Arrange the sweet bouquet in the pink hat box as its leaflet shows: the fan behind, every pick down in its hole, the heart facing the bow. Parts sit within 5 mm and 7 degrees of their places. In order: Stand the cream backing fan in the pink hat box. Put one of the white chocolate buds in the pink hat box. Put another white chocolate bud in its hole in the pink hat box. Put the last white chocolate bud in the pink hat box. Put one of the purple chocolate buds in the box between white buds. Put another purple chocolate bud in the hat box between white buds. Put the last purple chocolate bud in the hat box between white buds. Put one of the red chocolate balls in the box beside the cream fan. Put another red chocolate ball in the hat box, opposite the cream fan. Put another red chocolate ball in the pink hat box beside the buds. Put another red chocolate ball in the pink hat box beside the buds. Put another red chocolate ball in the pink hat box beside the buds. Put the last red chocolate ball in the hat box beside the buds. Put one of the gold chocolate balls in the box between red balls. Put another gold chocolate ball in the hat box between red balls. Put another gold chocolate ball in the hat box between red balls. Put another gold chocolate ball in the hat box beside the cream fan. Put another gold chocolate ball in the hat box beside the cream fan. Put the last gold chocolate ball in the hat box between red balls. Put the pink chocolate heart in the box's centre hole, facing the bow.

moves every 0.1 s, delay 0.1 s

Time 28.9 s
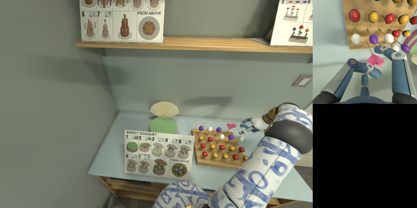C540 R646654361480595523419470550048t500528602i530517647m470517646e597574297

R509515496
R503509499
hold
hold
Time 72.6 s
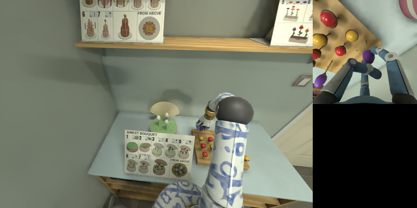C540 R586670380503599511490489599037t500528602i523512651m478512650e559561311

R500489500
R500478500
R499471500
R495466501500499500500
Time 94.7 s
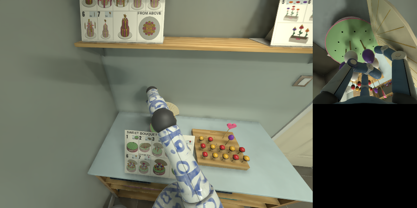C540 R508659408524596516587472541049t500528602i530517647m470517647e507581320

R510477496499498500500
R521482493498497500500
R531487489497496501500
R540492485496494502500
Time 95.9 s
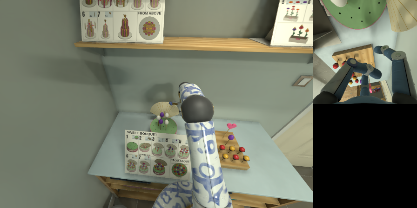C540 R555650391512599505570489570049t500528602i530517647m470517647e536560312

R552501481494487505500
R552501480494487505500
R552501482494487505500
R552501482495487505500
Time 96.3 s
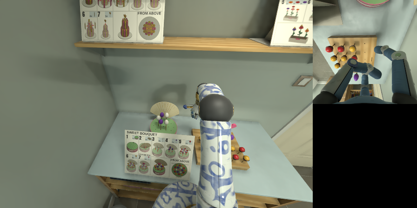C540 R576650382505600498556499583049t500528602i530517647m470517647e549560312

R552501482495488506500
R552501481495488505500
R552501481496488505500
R552502482497489505500
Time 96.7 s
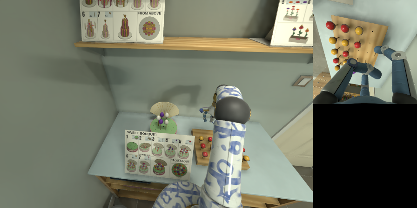C540 R598650375498600491540509591049t500528602i530517647m470517647e563564313

R552503482497490505500
R550504482497491504500
R546505483498493504500
R540506485498495503500
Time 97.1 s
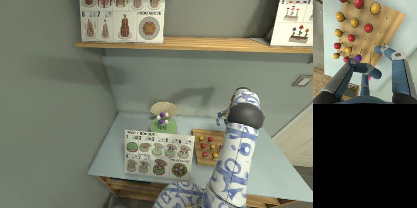C540 R619652367492599486526515595049t500528602i530517647m470517647e577573313

R533508488499496502500
R522509492499497501500
R513509494
R506506497
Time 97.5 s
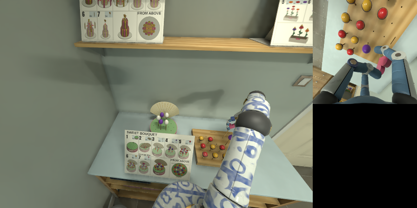C540 R631655363490598484520518596049t500528602i530517647m470517647e585579313

hold
hold
hold
hold
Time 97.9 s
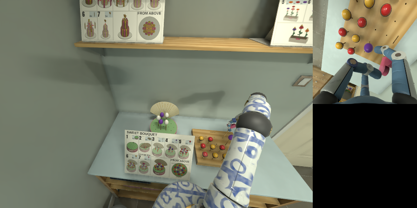C540 R632656362490598484520518596049t500528602i530517647m470517647e585579313

hold
R500506499
R499513498
R499518497e498502503
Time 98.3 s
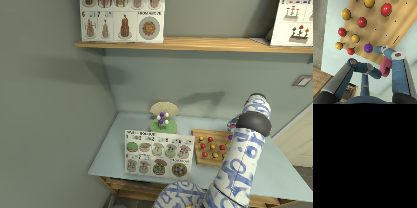C540 R632659362490598484521518596049t500528602i530517647m470517647e585580313

R499520497e498503504
R498520497
R498519497
R499514497501500500500
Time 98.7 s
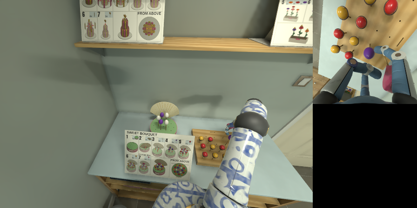C540 R631667361490598484520518596049t500528602i530517647m470517647e584581314

R499510498
R499505499
hold
R500500500
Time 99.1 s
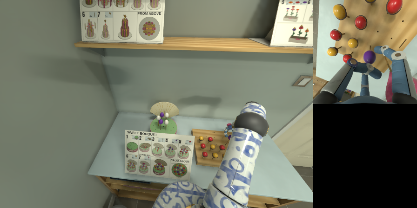C540 R631670360490598485520517596049t500528602i530517647m470517647e584581314

hold
Ri495497500m505497500
Ri496498501m504498501
Ri496498501m504498501
Ri496498501m504498501
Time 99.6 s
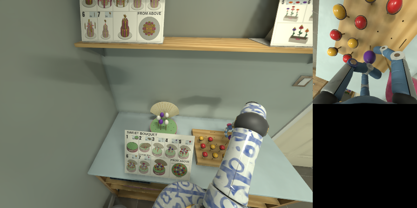C540 R631670360490598485520517596044t500528602i526515647m474515647e584581314

Ri496498501m504497501
Ri496498501m504497501
Ri496498501m504497501
Ri496498501m504498501
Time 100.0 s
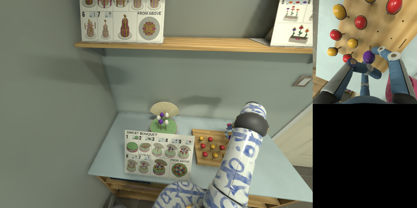C540 R631670360490598485520517596039t500528602i524514649m477513649e584581314

Ri496498501m505498501
Ri495499500m505499500
Ri493499500m507499500
hold
hold
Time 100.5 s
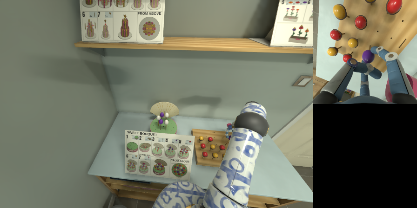C540 R631670360490598485520517596037t500528602i523512651m478511651e584581314

R500501500
R500500501
R500495501
R500488500
R500477500
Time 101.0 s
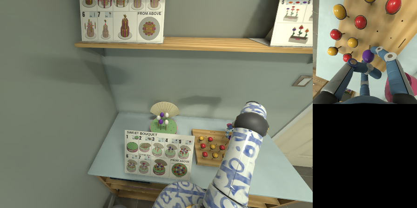C540 R631668360490598485520517596037t500528602i523512651m478512651e584580314

R499469500
R496463501
R491461503
R479464507499499500500
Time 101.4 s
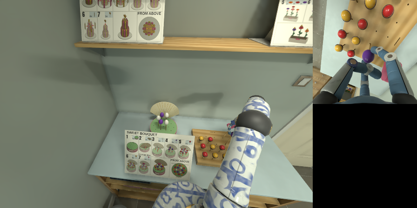C540 R630655361490598485520517596037t500528602i523512651m478512652e582575312

R468469511499498501500
R457477515499498501500
R451483517499498501500
R447489518499498500500
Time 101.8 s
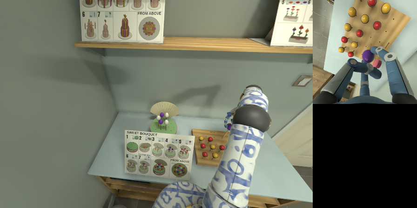C540 R616644366490598484518518597037t500528602i523512651m478512652e572568312

R446492519499497500500
R447495519499497501500
R446497519499497501500
R446497519499497501500
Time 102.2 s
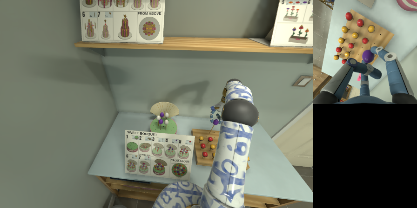C540 R594641373491598482514519597037t500528602i523512651m478512652e562565313

R446496519499497500500
R447497519499497500500
R447497519499497501500
R447497519499497501500
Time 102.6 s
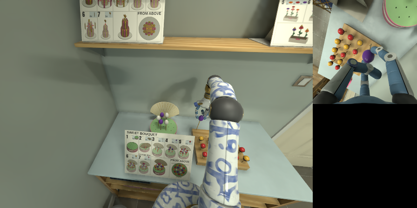C540 R574639380492598481510520597037t500528602i523512651m478512652e555565316

R447497519499497501500
R447498519500497501500
R447499519500497500500
R448501518499498500500
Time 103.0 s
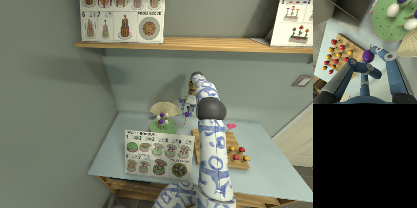C540 R549638389492597479505521598037t500528602i523512651m478512652e544572323

R451504517
R459509514500499501500
R468512511
R481515507500499501500
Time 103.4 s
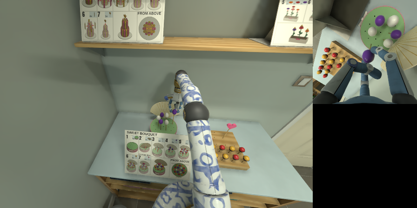C540 R530640395493597478504523597037t500528602i523512651m478512652e536583329

R491515503
R497509501
hold
R500500500
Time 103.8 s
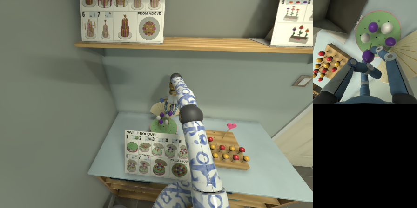C540 R526645397492597478503523597037t500528602i523512651m478512652e535586330

hold
hold
R503500500
R505500501
hold
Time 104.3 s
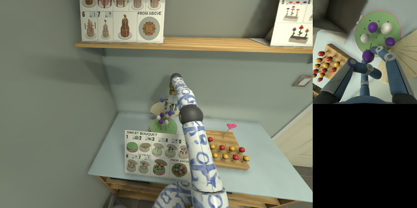C540 R527645397492597478503523597037t500528602i523512651m478512652e536586330

hold
hold
hold
R500502500
R500504500
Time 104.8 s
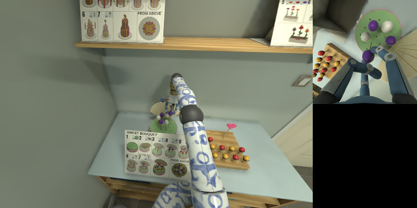C540 R527645397492597478503523597037t500528602i523512651m478512652e536586330

R500505500
R500506500
R499506500
R499506500
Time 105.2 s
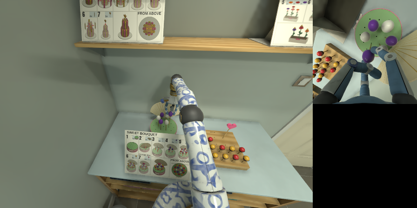C540 R527647397492597478503523597037t500528602i523512651m478512652e536586330

R500505500
R501505500
R500506500
R500506500
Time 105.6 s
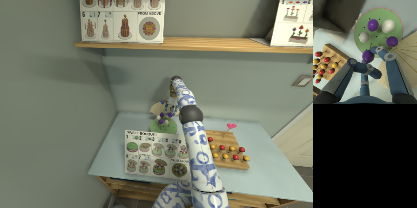C540 R527650397492597478503523597037t500528602i523512651m478512652e536587330

R500505499501500499500
R500505499
R499505499
R498506499500500499500
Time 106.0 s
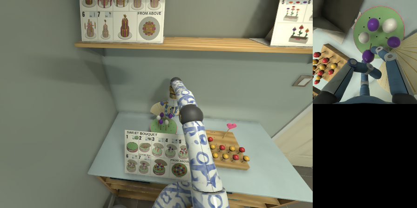C540 R527653397493597478503522598037t500528602i523512651m478512652e535586330

R498506499
R498505499501500499500
R499505499501500499500
R499505499501500499500
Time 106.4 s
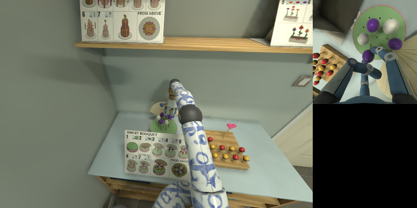C540 R526655397494598479503521598037t500528602i523512651m478512652e534585329

R500505500
R500505500
R500506500
R500506500
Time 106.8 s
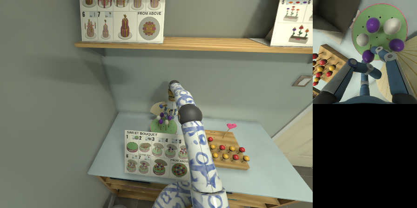C540 R526658397495598479503521598037t500528602i523512651m478512652e534585329

R500505500
R500505500
hold
hold
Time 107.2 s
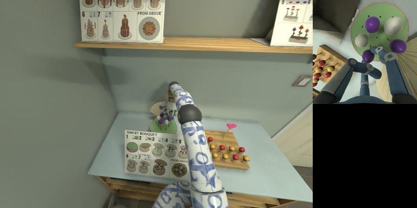C540 R526660397495598479503521598037t500528602i523512651m478512652e534585329

hold
R501500500i505503500m495503500
Ri504503499m496502499
Rm496503499
Ri504502499m496503499
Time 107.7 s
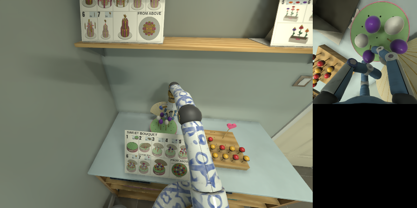C540 R526660397495598479503521598042t500528602i526514651m475513651e534586329

Ri504503499m496503499
Ri504503499m496503499
Ri504503499m496503499
Ri502502498
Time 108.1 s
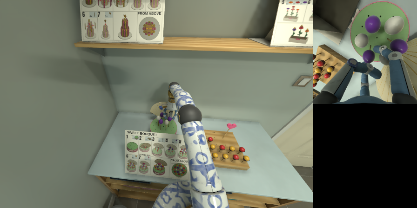C540 R526660397495598479503521598048t500528602i530517650m471516650e534586330

Rm498501498
Ri499500498
Ri498499498m500500498
Rm502499498
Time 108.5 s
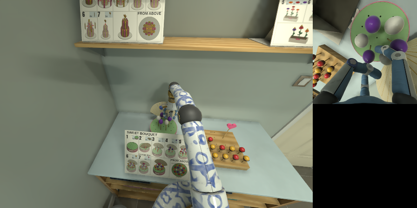C540 R526660397495598479503521598050t500528602i530518647m469518648e534586330

R500498500
R500492500
R500485499
R503478498
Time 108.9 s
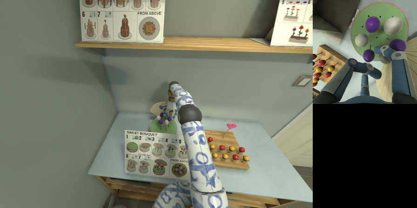C540 R526657397495598479503521598048t500528602i529517646m471517646e534585329

R508476496500501499500
R517481492500502498500
R526489488501502498500
R536495483501503497500
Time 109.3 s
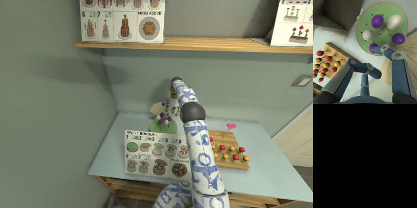C540 R533650394496598480506520598048t500528602i529517646m471517646e537577325

R543499479502504496500e508472482
R546502478502505494500e507474481
R547505477503505494500
R549507477503506493500
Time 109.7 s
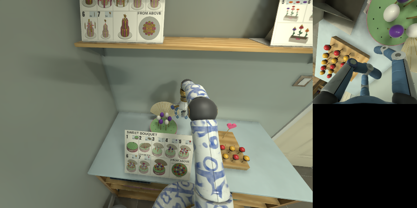C540 R552651385502599484514516598048t500528602i529517646m471517646e541566318

R548508476503507493500
R548508476504507493500
R548508477505507493500
R548508477505507492500
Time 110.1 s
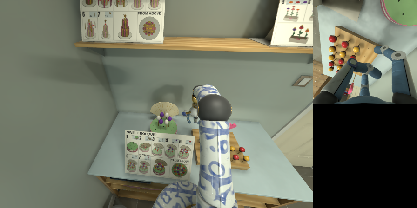C540 R569654376508599489523509597048t500528602i529517646m471517646e544560313

R547508477505508492500
R547509477505508492500
R548509477505507493500
R548509477505507493500
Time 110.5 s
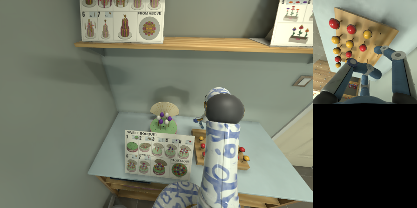C540 R592658366519598495535498594048t500528602i529517646m471517646e549555307

R548508477505507493500
R547508477505507493500
R547509477506507494500
R548509477506506494500
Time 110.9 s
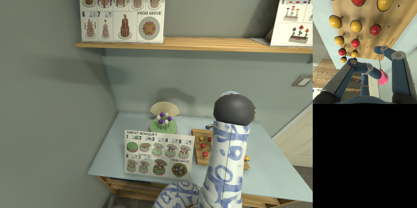C540 R613662357527596500544487589048t500528602i529517646m471517646e554554305

R547509478505505495500
R545509479504505495500
R544509480504505496500
R537508483504504497500
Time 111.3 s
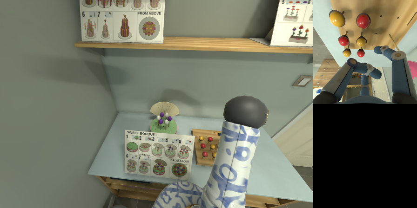C540 R632666348533594504550479584048t500528602i529517646m471517646e562556304

R531507485503502497500
R522506489502501498500
R516505493501501499500
R508503497
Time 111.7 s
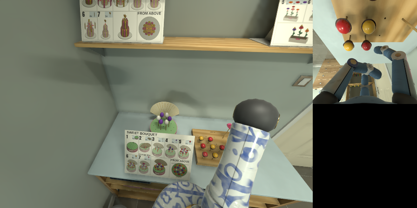C540 R642669343536593506551475582048t500528602i529517646m471517646e569558304

R503501499
hold
hold
R500508500
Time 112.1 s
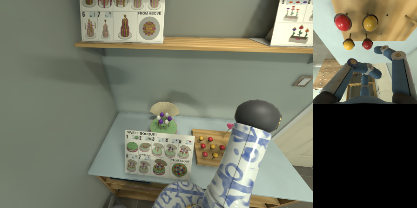C540 R643669343536593506551475582048t500528602i529517646m471517646e569558304

R500516500
R500522500
R501524500
R500520500501500499500
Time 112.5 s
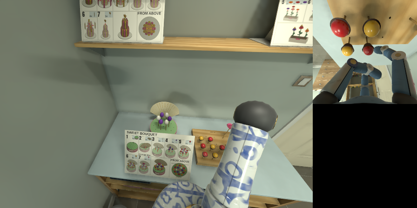C540 R643677343536593506551475582048t500528602i529517646m471517646e572563307

R500514500
R499508500
hold
R500500500
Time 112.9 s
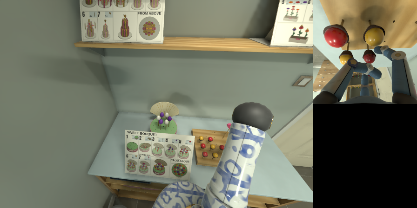C540 R643681343537593507551474582048t500528602i529517646m471517646e573565309

hold
Ri496497501m504498501
hold
Rm504498501
Ri496498501m504498501
Ri496498501m504498501
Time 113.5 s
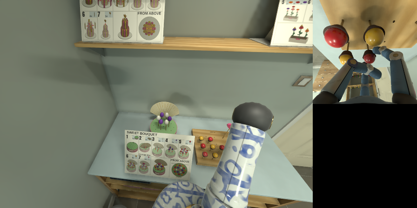C540 R643681343537593507551474582042t500528602i525514647m475515647e573565309

Ri496498501m504498501
Ri496498501m504497501
Ri496498501m504497501
Ri495498501
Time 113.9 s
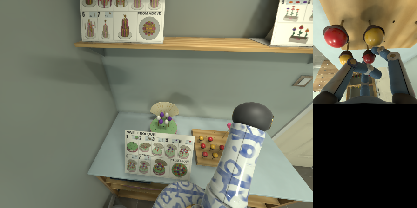C540 R643681343537593507551474582038t500528602i524513649m478513649e573564308

Rm504498500
Ri493498499m506497499
hold
hold
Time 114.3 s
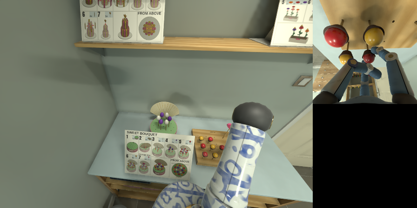C540 R643681343537593507551474582037t500528602i523513651m478512650e573564308

R501501500m505498499
R501500501
R501494501
R501487500
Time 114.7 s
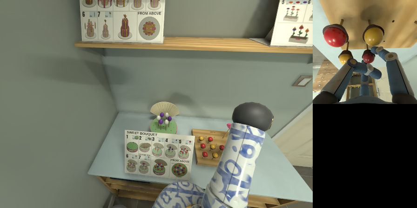C540 R643681344537593507551474582036t500528602i523512651m479511650e572564308

R500477500
R500469500
R499460501
R496456502
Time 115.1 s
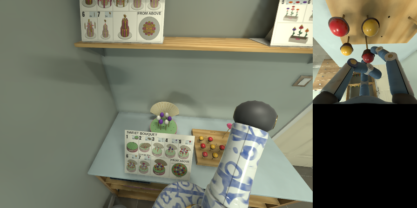C540 R643670344537593507551474582036t500528602i523512651m478510650e569558303

R488457507499499501500
R479461512499498501500
R468466518500496500500
R459472522500495500500
